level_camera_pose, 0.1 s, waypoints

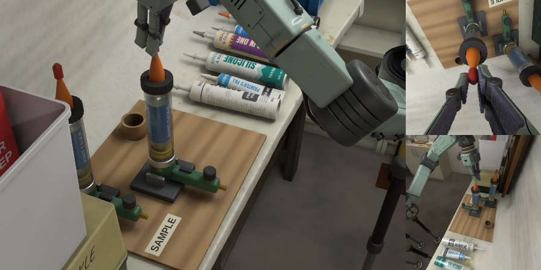R -85 525 829, -21 96 17, -64 0 -77, 13. Base. Camera 877, 0 67 74, 100 0 0
R479631457479596517436500423013 B500500500

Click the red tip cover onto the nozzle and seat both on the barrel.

R479632457479596518436500423001
